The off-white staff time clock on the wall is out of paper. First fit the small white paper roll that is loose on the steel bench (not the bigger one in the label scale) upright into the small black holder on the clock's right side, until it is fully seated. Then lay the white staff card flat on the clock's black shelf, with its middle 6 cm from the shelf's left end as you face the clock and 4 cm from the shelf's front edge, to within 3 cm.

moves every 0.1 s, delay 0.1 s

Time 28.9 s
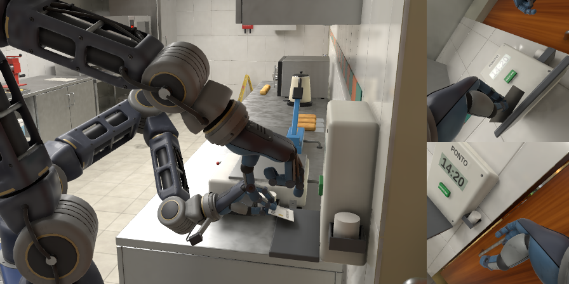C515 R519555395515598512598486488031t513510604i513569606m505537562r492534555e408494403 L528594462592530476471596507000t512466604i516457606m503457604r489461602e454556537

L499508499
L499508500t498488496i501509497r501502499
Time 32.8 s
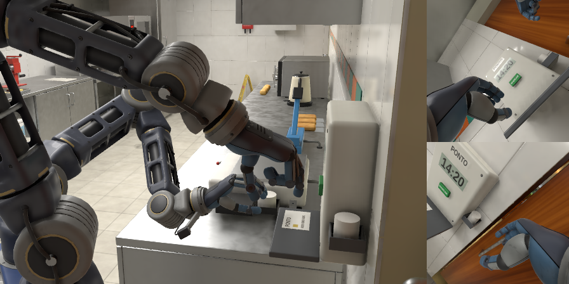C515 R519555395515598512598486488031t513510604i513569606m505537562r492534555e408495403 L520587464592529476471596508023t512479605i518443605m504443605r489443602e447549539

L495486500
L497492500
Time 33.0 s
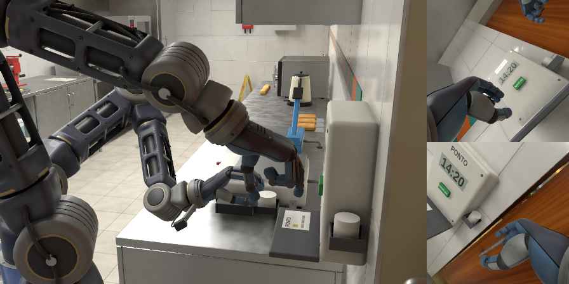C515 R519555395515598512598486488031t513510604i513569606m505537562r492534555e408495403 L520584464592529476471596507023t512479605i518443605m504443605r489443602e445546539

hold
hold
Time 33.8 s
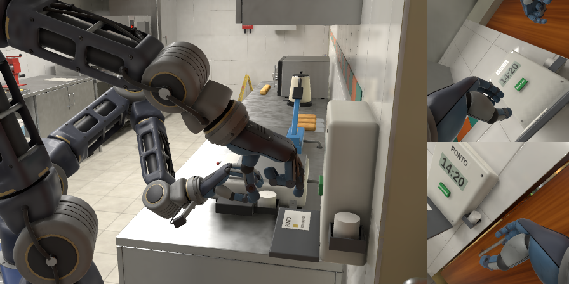C515 R519555395515598512598486488031t513510604i513569606m505537562r492534555e408495403 L519584464593529476472596507023t512479605i518443605m504443605r489443602e444545539

hold
hold
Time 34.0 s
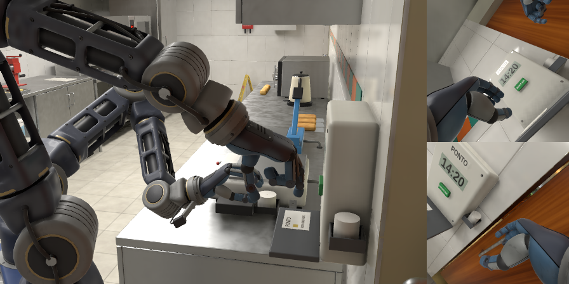C515 R519555395515598512598486488031t513510604i513569606m505537562r492534555e408495403 L519584464593529476472596507023t512479605i518443605m504443605r489443602e444545539

done
